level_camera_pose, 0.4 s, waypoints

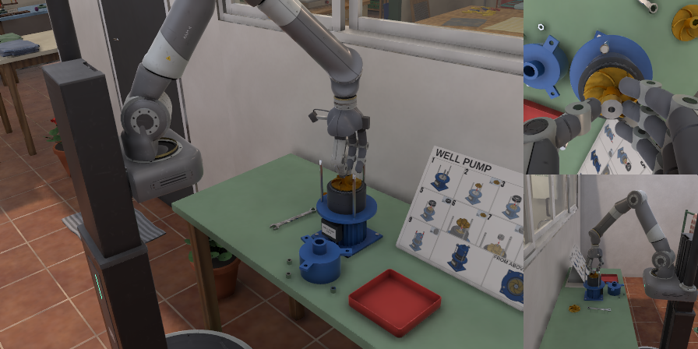R 181 657 1305, 0 100 0, 50 0 87, 23, tips 0 -23 175, 30 18 177, 0 23 178, -30 17 177. Camera 891, -4 45 89, 100 8 0
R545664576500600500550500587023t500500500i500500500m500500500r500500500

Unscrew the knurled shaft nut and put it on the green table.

R545664576501600500469500595008t500505498m500494498r500499500
